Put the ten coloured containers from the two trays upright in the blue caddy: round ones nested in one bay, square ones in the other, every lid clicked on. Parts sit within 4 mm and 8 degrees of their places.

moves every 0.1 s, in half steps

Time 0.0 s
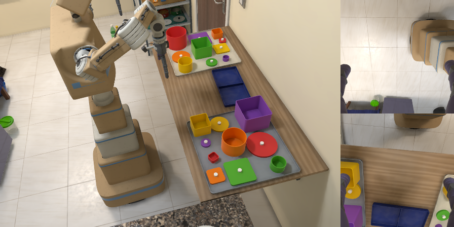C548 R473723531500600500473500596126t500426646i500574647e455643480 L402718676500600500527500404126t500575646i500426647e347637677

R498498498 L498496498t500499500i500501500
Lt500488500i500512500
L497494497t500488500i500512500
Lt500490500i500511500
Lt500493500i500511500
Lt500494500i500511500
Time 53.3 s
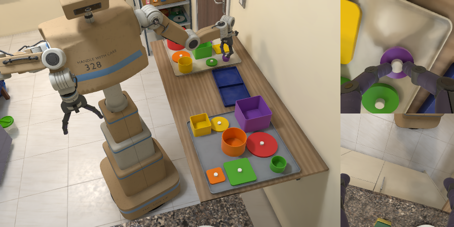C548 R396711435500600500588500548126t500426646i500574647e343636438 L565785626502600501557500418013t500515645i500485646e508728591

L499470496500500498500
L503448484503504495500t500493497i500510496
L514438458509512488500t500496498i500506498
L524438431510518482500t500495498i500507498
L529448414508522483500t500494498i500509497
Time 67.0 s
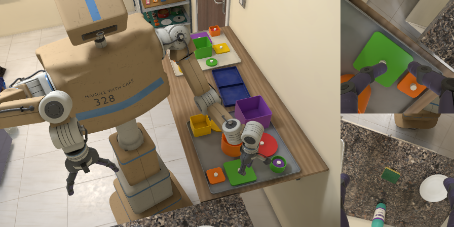C548 R425693361500600500588500548126t500426646i500574647e372618363 L554766407501600499438500421028t500523646i500478647e520717461

L401538529500504502500
L403542538502504502500
L411544540502506502500
L418542535502506502500
L439538525500504500500
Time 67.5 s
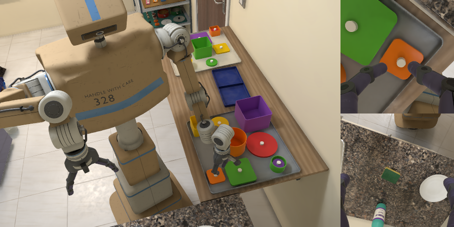C548 R425693361500600500588500548126t500426646i500574647e372618363 L530778416500600500434500424028t500523646i500478647e510726475

L464528514500504500500
L482514506
hold
hold
hold
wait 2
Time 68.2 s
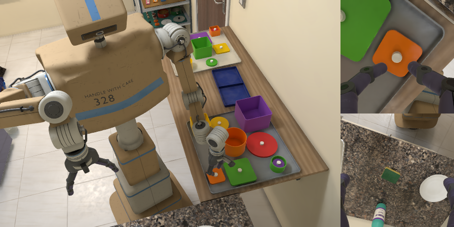C548 R425693361500600500588500548126t500426646i500574647e372618363 L527781417500600500433500425028t500523646i500478647e506727478

L501514504t500498499i500503499
L501530504t500494498i500509497
L499534504t500498499i500503499
L500528502t500496499i500507498
L500520502t500501501i500499501
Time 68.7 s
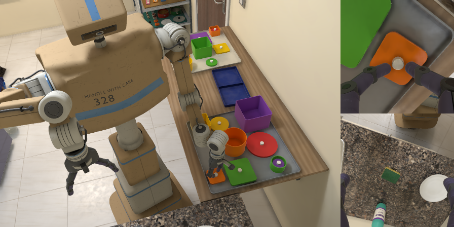C548 R425693361500600500588500548126t500426646i500574647e372618363 L527788417500600500434500425018t500519645i500484645e501728476

L500510502t500497500i500505499
Lt500501501i500499501
Li500496502
Li500499501
Lt500496499i500506498
Lt500491497i500513495
Lt500490497i500514495
Lt500491497i500513495
